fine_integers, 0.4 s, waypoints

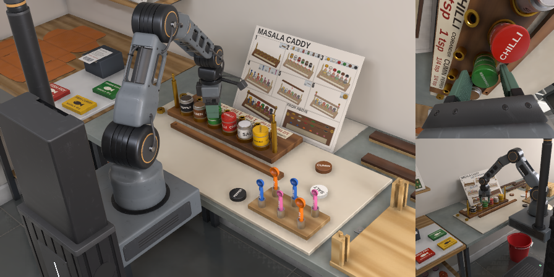R 491 143 92, 1 0 -100, -78 -62 -1, 56. Base. Camera -668 -1101 1096, 56 62 -55, 70 -71 -9
49098,14294,9240,-28258,13600,-50,5646,0,0,0

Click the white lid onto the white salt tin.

47446,12749,13918,-28250,13601,-65,5646,-4,1,4
